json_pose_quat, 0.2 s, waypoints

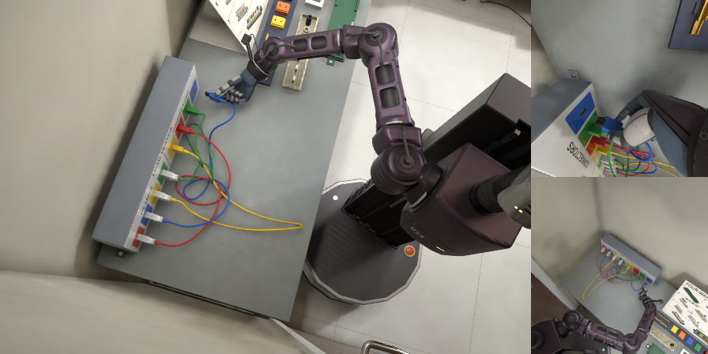R 90 -645 881, 93 -35 4, 6 4 -100, 8, tips 13 25 104, 13 53 105, 5 38 53, -9 35 47, -18 35 43. Base. Camera 474 -284 1915, -26 -11 -96, -59 80 6
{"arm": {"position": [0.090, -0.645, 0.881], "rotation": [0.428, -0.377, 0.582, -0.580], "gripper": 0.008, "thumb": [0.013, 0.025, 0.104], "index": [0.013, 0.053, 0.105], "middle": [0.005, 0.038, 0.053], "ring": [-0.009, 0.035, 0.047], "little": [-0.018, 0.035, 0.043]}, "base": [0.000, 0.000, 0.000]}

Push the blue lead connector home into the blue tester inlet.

{"arm": {"position": [0.091, -0.656, 0.870], "rotation": [0.456, -0.411, 0.553, -0.563], "gripper": 0.000, "thumb": [0.017, 0.056, 0.089], "index": [0.020, 0.022, 0.089], "ring": [-0.009, 0.036, 0.047]}}
